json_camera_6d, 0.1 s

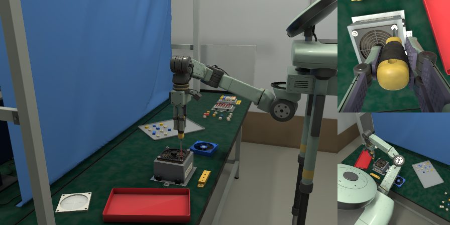R 52 49 1277, 2 95 31, -47 28 -83, 30. Base. Camera 712, -2 -95 -31
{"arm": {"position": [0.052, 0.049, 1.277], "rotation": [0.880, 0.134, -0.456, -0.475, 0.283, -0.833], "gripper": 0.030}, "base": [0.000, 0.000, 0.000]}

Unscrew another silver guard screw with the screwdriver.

{"arm": {"position": [0.051, 0.050, 1.278], "rotation": [1.000, -0.015, -0.011, -0.006, 0.312, -0.950], "gripper": 0.021}, "base": [0.000, 0.000, 0.000]}
